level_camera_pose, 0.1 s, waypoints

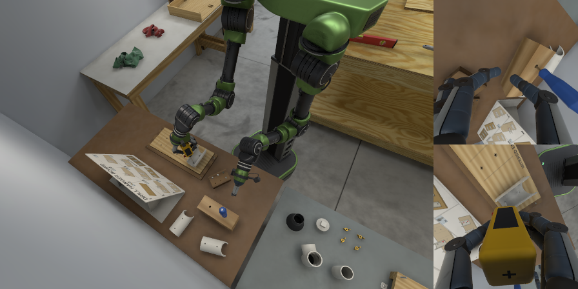R -248 874 496, 2 100 1, 89 -2 46, 35, tips 0 -25 144, 12 27 146, -12 27 146. L -26 937 302, -30 91 -29, -22 -36 -91, 51, tips 0 16 146, 12 -16 147, -12 -89 139. Base. Camera 1907, -10 86 51, 99 11 0
R438718374502600501589498546035t500500500i500500500m500500500 L494734325470591471478464409051t500500500i500500500m500500500 B500500500

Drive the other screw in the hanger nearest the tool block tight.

R438721374502600501589498546021t500532484i500471489m500472490 L494734325470591471478464409052t500501500
